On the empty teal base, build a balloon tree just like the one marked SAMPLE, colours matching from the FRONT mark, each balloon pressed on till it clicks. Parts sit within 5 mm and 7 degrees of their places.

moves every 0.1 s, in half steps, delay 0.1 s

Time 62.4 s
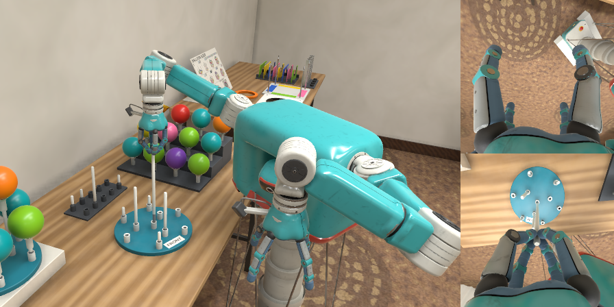C525 R450638539500600500595500530005t500490623i509500624m500508623r492500624e444591610 L531629406500600501437500578126t500573623i573500623m500427623r427500623e597606400

R501516503
R501516503
R503518503
R503518503m501485491
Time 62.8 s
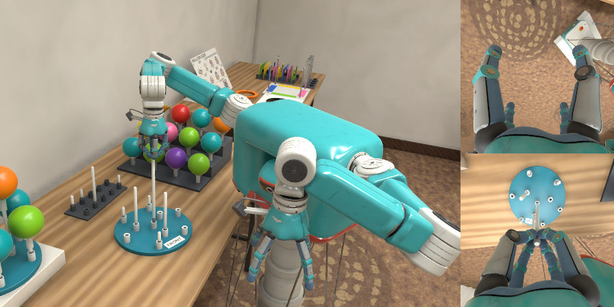C525 R450642539500600500595500530005t500490623i509500624m500508623r492500624e444592610 L531629406500600501437500578126t500573623i573500623m500427623r427500623e597606400

R501514503
R502506501
hold
hold
hold
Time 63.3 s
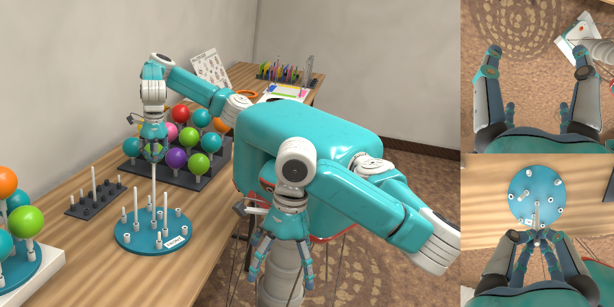C525 R450644539500600500595500530005t500489623i510500624m500508623r492500624e444593611 L531629406500600501437500578126t500573623i573500623m500427623r427500623e597606400

Rt500506497i490500495m501492496r510500495
Rt500499500i499500500m500499500r501500500
Rt500498500i501500500m500501500r499500500
Rt500497500i503500500m500503500r497500500
Rt500497499i504500499m500504499r496500499
R502498501t500493500i509500499m500509500r490500499
R502494501t500486500i516500499m500516500r483500499
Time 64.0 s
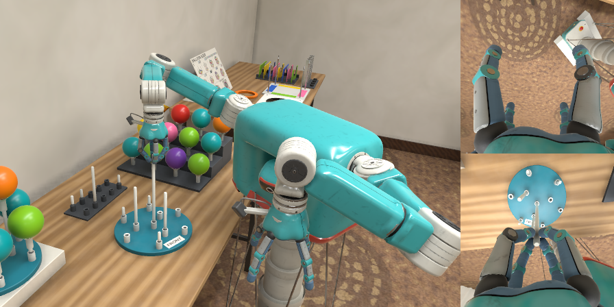C525 R450645539500600500595500530012t500486623i513500624m500511623r488500624e444593611 L531629406500600501437500578126t500573623i573500623m500427623r427500623e597607400

R501490503t500489501i513500500r486500500
R501480503t500493500
R499470502r496500500
R492460504
